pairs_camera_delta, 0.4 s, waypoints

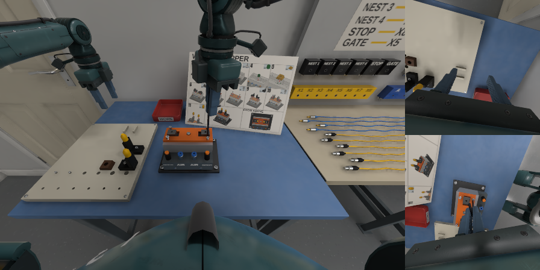R 23 -65 342, -3 73 68, 40 63 -66, 4. L -359 -134 518, 0 73 69, 0 -69 73, 69. Base. Head 0 43. Camera 1245, 0 -73 -68

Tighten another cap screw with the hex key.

R: position x=-26 y=-13 z=+5 rotation rx=-0.2 ry=-37.5 rz=-35.6 grip=-4 | L: position x=+0 y=+0 z=+0 rotation rx=+0.2 ry=-0.1 rz=+0.0 | base forward=+0 left=+0 turn_left=+0.0
